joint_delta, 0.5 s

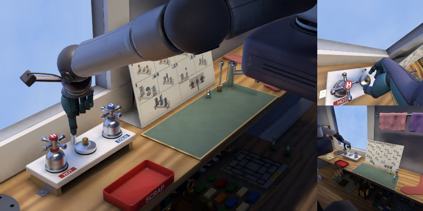R joints -84 95 -63 80 55 36 58, 508 320 143, -1 0 -100, 85 -52 -1, 22, tips 15 21 124, 15 71 125, 6 43 74, -10 40 66, -21 39 59. Torso joints 869. Base. Camera -370 872 734, 64 -61 -47, -69 -73 1

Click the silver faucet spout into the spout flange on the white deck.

R476504466449486551531493t500507499i500493499m500500498r500500498l500500499 T502 B500500500
